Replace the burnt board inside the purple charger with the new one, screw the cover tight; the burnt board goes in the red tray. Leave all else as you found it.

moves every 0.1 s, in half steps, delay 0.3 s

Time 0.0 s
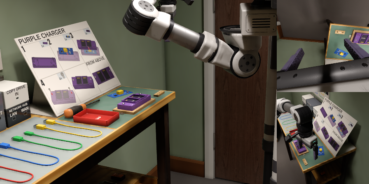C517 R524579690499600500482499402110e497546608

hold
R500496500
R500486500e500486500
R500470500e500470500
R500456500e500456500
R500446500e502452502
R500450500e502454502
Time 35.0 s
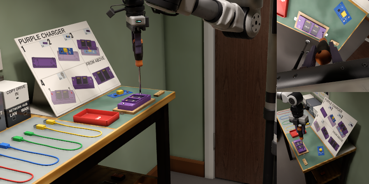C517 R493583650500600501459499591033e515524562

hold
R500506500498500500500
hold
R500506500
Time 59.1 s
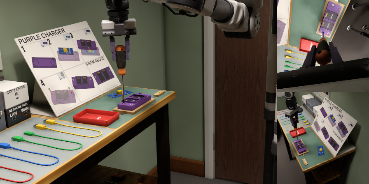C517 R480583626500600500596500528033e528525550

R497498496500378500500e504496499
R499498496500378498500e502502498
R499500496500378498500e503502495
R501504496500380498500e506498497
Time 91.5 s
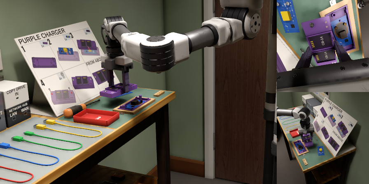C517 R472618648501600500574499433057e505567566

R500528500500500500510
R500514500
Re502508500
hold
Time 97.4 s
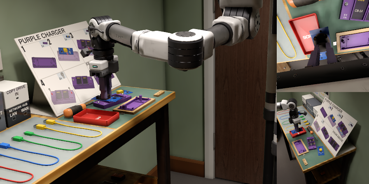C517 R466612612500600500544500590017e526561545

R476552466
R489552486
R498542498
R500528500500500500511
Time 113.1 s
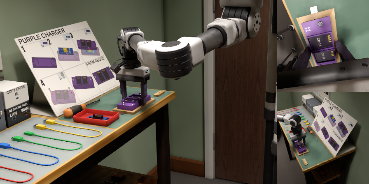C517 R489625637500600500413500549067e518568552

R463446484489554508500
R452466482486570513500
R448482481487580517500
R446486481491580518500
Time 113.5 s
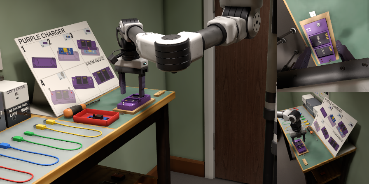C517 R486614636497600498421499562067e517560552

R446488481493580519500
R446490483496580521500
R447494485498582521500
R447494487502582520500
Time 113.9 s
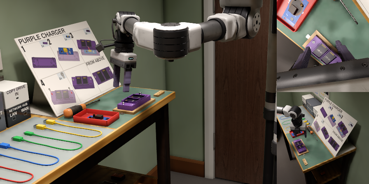C517 R475610632483598495466499594067e518555550

R449496489504580522500
R452496490508580521493
R452498490509580519500e542542474
R452498490513580518500e530550487
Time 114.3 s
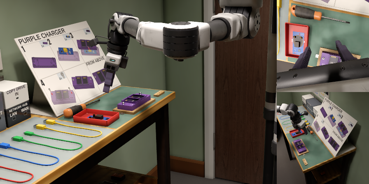C517 R463609629469594511530499595067e526556544

R454500490515582516500e521552492
R457502489517582513500e503552506
R460504491518580511493e483552519
R462504491518580509500
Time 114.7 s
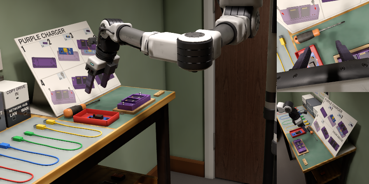C517 R454609627470589534573499569061e533565541

R463506488519580507497
R463506488521582504500
R467510488520578500500
R469510485518574499500
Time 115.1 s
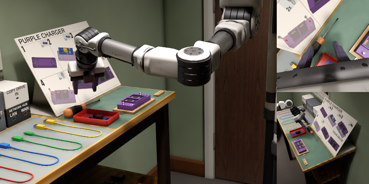C517 R446609625491582557598499518050e526574547

R478508488514558498500
R484504491508540499500
R491502494502520500500
R495500497500508500500
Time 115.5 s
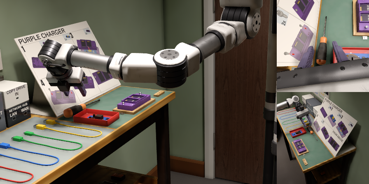C517 R439611622525572565593500464050e510575562

hold
hold
R500518502498500498497
R500534502495502495500
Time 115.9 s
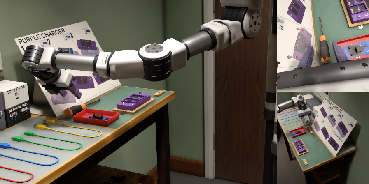C517 R437611621534570562588500452050e506573567

R499552504495502493500
R497558505495502495500
R498556502497502496497
R500542500
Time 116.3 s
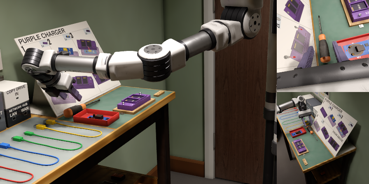C517 R437616621536571561587497451050e504575569

R500522500500500500497
hold
R500500500
R500500498500500500497
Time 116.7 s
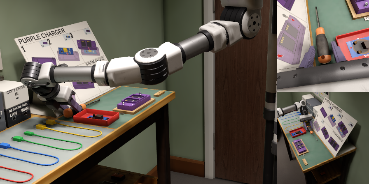C517 R437626622539570559586494450041e503578572

hold
R500500500500500500497
hold
R500500500500500500497
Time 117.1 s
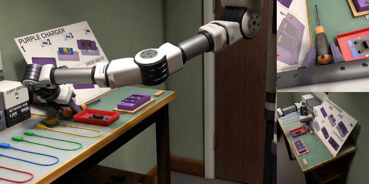C517 R437626622539570559587494450038e503578573

hold
R500500500500500500497
hold
R500498500
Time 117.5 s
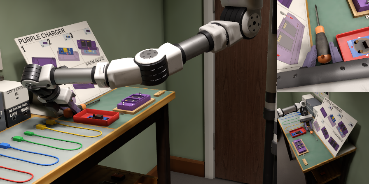C517 R437626622539571559587495450033e503578573

R500488500501500504497
R500476500503500506500
R500468500503500506497
R500468500503500506497
R500480500503500504497
R500492500502500502497
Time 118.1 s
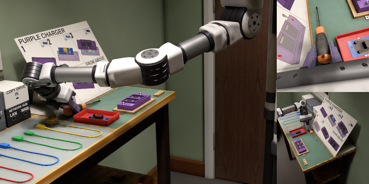C517 R437623622537571560587497450032e505577570

R500500502502500500497
R500500500
R500498500498500500500
R500486502492500503500
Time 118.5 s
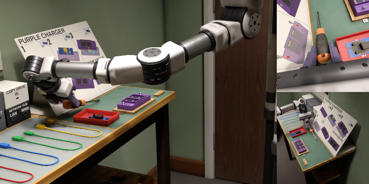C517 R437620622535571561587500450032e505577569

R503470506485500509500
R506446511474500515500
R511424518461500521500
R518410531450500527500
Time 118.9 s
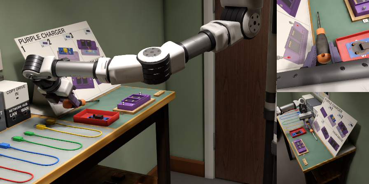C517 R437618622534573559587500450032e506574567

R524406542443500533500
R530414554439502535500
R536426563437502536500
R539444572439500535500
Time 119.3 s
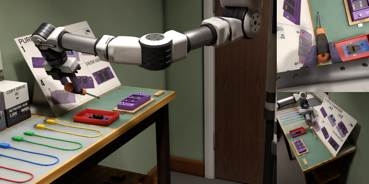C517 R440602627520592533587500450032e506557563

R542462574441500533500
R539482568446500530500
R535494561454500527500
R527500546467500518500
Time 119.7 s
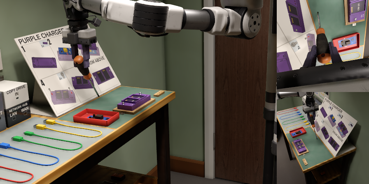C517 R447589640494599490587500450032e501534575

R518502531480500512500
R509510515491500506500
R503514506496500501500
R500512500
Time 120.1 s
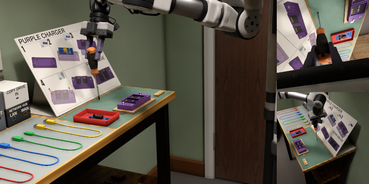C517 R454587651478589461587500450032e497526590

hold
hold
hold
R500506502505500495500
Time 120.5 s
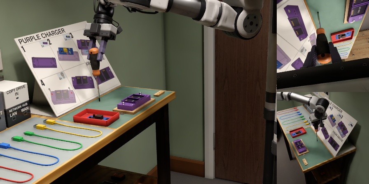C517 R455589653476588458587500450032e496527592

R503506504513500492500
R503508506520500488500
R506508509527500483500
R506510511533500480497
R506510513537500479500
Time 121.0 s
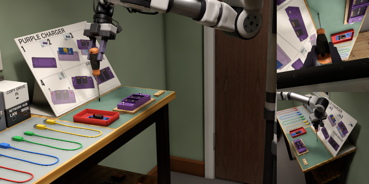C517 R455589653479590463587500450032e496528589

R506512511537500479500
R506512511533500480500
R505516507526500485500
R503516506518500489500
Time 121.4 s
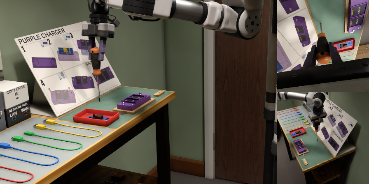C517 R456590656492599487587500450032e498535581

hold
R500514502
hold
hold
